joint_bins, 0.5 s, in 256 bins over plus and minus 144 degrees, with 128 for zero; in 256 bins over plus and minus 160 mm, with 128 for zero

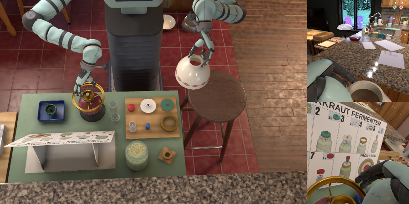R joints 72 62 -68 113 83 -114 161, 530 -237 217, 19 14 -97, 61 -79 0, 63, tips 13 2 105, 18 77 106, 4 77 106. L joints 67 63 -22 115 87 -113 145, 559 223 466, 50 -52 -70, -72 -69 0, 34, tips 11 -7 105, 12 -68 105, 5 -38 52. Torso joints 267. Base. Camera 1219 -41 1432, -45 7 -89, 8 100 4

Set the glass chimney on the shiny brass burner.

120 129 133 131 108 150 118 156 128 134 128 128 125 128 128 126 128 128 128 128 128 128 128 128 57 128 128 128 128 128 128 128 128 128 128 128 128 128
